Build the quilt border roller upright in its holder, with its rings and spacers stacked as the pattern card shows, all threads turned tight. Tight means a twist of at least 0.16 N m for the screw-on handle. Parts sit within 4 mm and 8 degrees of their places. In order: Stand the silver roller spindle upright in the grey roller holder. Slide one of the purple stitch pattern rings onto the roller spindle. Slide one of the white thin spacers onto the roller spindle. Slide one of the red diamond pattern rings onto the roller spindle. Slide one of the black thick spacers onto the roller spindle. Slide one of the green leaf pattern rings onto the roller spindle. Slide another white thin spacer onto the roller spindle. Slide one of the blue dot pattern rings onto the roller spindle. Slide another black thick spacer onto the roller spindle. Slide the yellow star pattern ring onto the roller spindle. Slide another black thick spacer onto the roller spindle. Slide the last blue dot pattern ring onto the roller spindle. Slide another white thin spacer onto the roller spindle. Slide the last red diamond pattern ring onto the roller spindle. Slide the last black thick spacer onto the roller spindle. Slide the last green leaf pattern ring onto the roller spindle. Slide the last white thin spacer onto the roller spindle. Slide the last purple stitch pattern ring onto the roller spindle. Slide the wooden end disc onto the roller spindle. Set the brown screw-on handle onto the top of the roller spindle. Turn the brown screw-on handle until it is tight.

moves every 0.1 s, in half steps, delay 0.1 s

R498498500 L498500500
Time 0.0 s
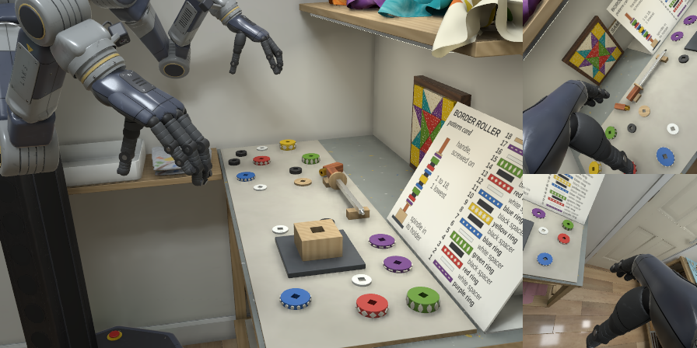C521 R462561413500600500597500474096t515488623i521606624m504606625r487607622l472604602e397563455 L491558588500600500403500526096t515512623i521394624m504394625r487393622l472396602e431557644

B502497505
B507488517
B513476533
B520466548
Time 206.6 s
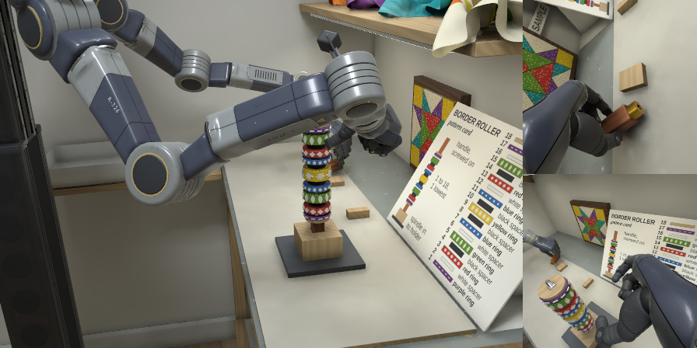C521 R533570460467570563589500546038t515510614i515583615m506543574r490540566l478539559e459568428 L544625594519597513444500583010t515472624i516437626m507456570r490460562l479461556e445560610

L477434431509506474500m500500497r500500497l500500498e445526519
L476432421513508469500e450526510
L476432417513508467500m500500497r500499497l500500498e458524504
L476432417511508467500
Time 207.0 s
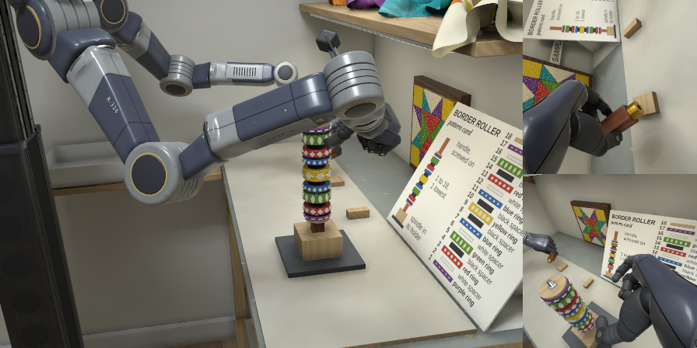C521 R533569460467570563589500546038t515510614i515583615m506543574r490540566l478539559e459568428 L540610579540590519449504586010t515472624i516438626m507456567r490460559l479460554e433566613

L476434417511508467500m500500497r500499498l500499498
L474436415513508469500
L474436417513508469500
L476438417513508469500m500499499r499499499l500499499
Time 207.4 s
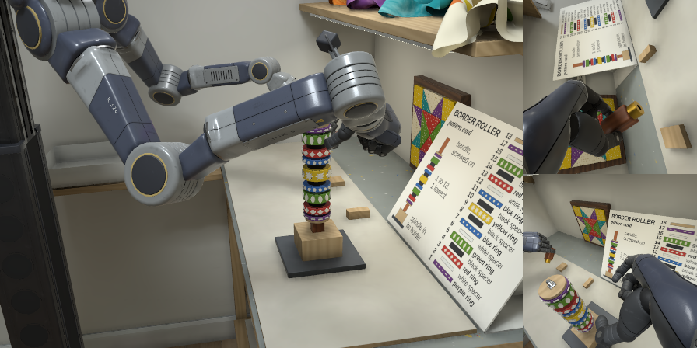C521 R533569460467570563589500546038t515510614i515583615m506543574r490540566l478539559e459568428 L536596561561576524455508589010t515472624i516438626m507456564r490459557l478459552e428572609

L476438417513508469500
L476438419513508469500
L478438419511508467500
L478440419511508467500
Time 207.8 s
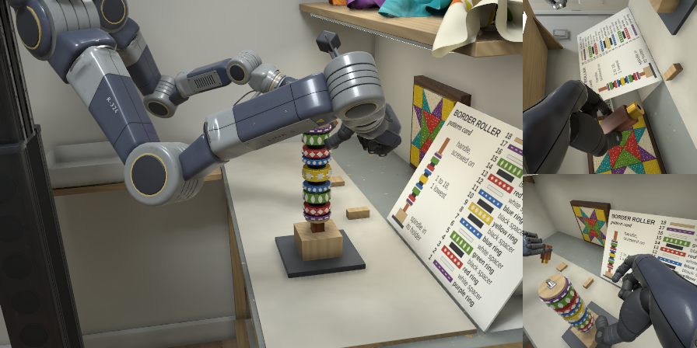C521 R533570459467570563589500546038t515510614i515583615m506543574r490540566l478539559e459568428 L533583545576560525462509592011t515472624i516438626m507455563r490458556l478458551e427577602

L476440419513508469500
L476440419513508469500
L476440417513508467500
L476444417513508467500
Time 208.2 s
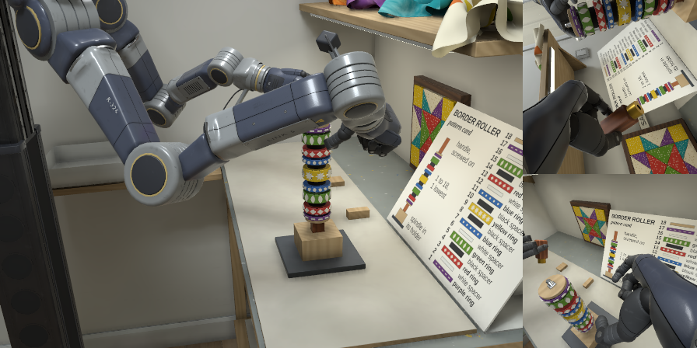C521 R533570459467570563589500546038t515510614i515583615m506543574r490540566l478539559e459568428 L528568525590536525471509595011t515472624i516438626m507455563r490458556l478458551e430581590

L478446415512508465500
L478450413512508465500
L476454411513508467500
L478460411513508467500
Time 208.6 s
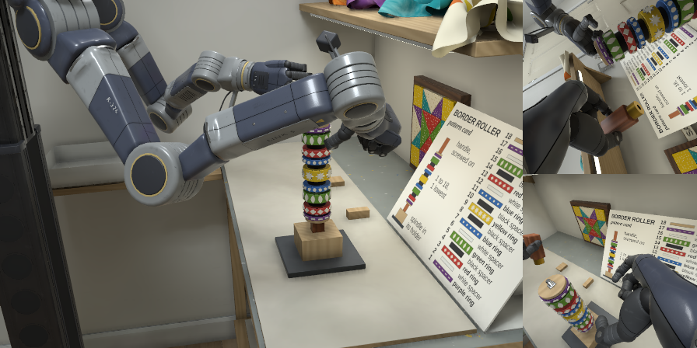C521 R533570459467570563589500546038t515510614i515583615m506543574r490540566l478539559e459568428 L524556506597510521478506597011t515472624i516438626m507455563r490458556l478458551e436581581

L478468409512508465500e536488460
L480476411511508467500
L483486427509508474500
L486492449507506482500
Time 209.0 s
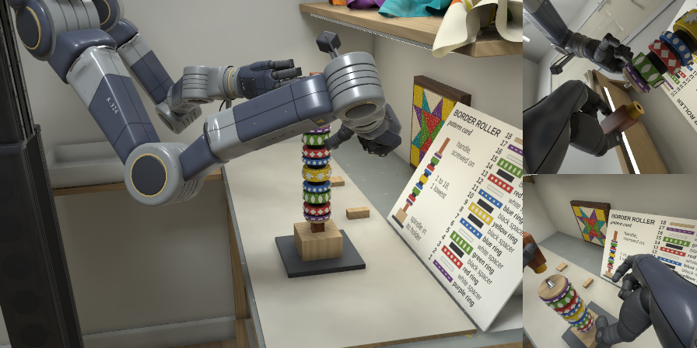C521 R533570459467570563589500546038t515510614i515583615m506543574r490540566l478539559e459568428 L520549485598486516484502599011t515472624i516438626m507455563r490458556l478458551e443579572

L491494476
Lt505470489r500499500
L498498502500500498500
L498500502
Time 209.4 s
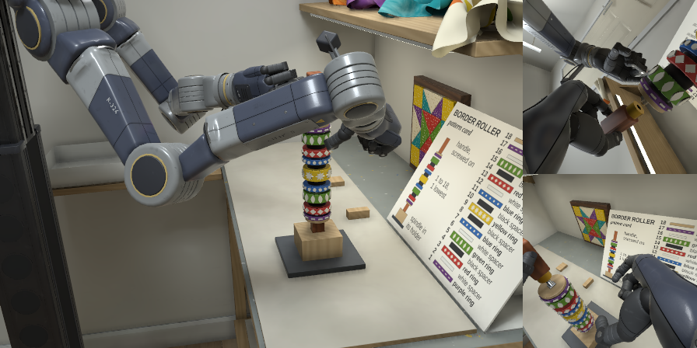C521 R533570459467570563589500546038t515510614i515583615m506543574r490540566l478539559e459568428 L519548480597480514486500599011t516472624i516438626m507455563r490457556l478458551e444578570

hold
hold
L496502502
L496504504
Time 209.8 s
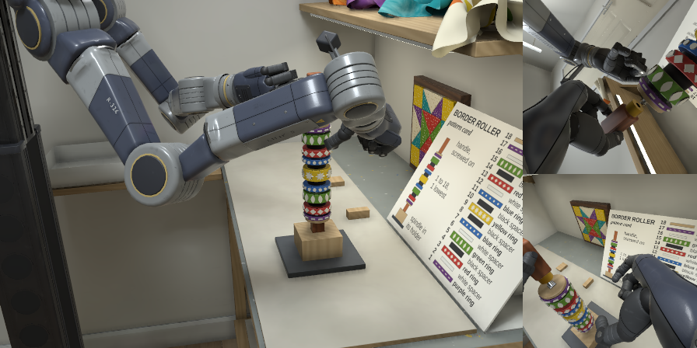C521 R533570459467570563589500546038t515510614i515583615m506543574r490540566l478539559e459568428 L519548480597479514486500599011t517472625i516438626m507455563r490457556l478458551e444578570

L496506504
L498504502t502470489
L498504502
L498504502
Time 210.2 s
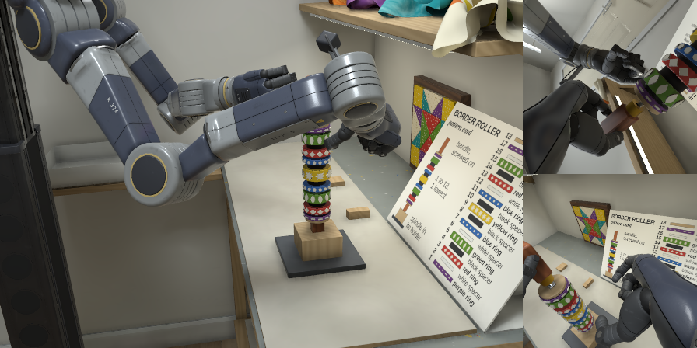C521 R533570459467570563589500546038t515510614i515583615m506543574r490540566l478539559e459568428 L519549481597479514486500599011t517472625i516438626m507455563r490457556l478458551e443579571

L498504502
L498504502
hold
hold
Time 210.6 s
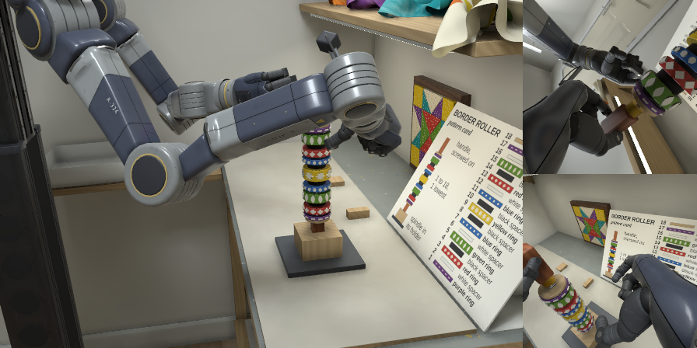C521 R533570459467570563589500546038t515510614i515583615m506543574r490540566l478539559e459568428 L519551480597479514486500599011t516472625i516438626m507455563r490457556l478458551e443579571

L496498502
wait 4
L496498504
hold
hold
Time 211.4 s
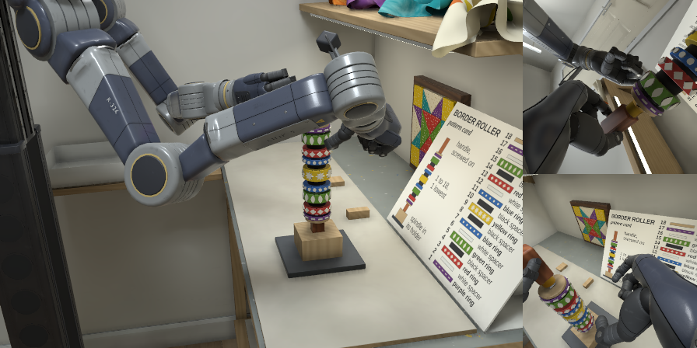C521 R533570459467570563589500546038t515510614i515583615m506543574r490540566l478539559e459568428 L518551481597479514486500599011t516472625i516438626m507455563r490457556l478458551e442580571

L498498502
hold
Le494504496
Le475514487
Le463520480
Le461520476
